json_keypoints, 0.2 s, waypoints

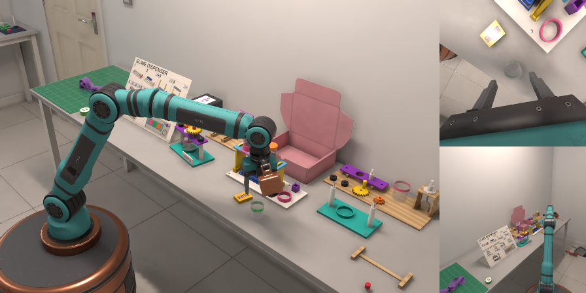R 434 -764 917, 0 0 -100, 80 -60 0, 68. Base. Camera -531 -1573 1838, 60 62 -51, 72 -69 0
{"arm": {"points": [434.1, -764.2, 1037.3, 399.2, -737.9, 917.2, 469.4, -790.9, 917.4]}, "base": [0.0, 0.0, 0.000]}

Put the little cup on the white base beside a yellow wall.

{"arm": {"points": [433.1, -764.7, 1019.6, 398.1, -738.2, 899.6, 468.1, -791.6, 899.7]}, "base": [0.0, -0.1, 0.000]}
